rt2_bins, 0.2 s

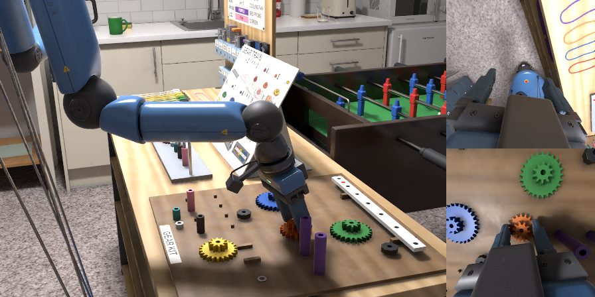R 426 -498 36, 33 -6 -94, -17 -99 0, 45. L 349 538 154, 0 0 -100, 60 -80 0, 94. Base. Camera -214 -1207 524, 52 78 -34, 83 -56 -3

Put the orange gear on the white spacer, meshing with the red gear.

0 128 128 128 128 128 128 242 128 128 128 128 128 128 0 128 128 128
